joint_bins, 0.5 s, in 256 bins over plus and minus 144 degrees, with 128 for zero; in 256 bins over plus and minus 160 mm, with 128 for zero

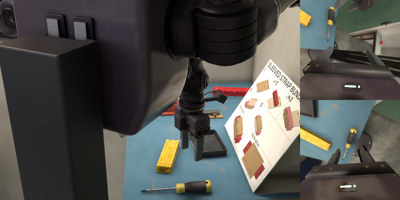R joints 101 12 -129 116 -53 -5 43, 331 -48 138, 0 -1 -100, -56 -83 1, 62. L joints 19 77 -48 130 -56 21 87, 243 122 211, -27 -74 -62, -58 -39 71, 110. Torso joints 911. Base. Camera -540 -450 707, 78 48 -40, 51 -86 -2

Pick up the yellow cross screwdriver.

118 131 129 122 127 122 141 144 128 128 128 128 128 128 127 255 131 128 128 128
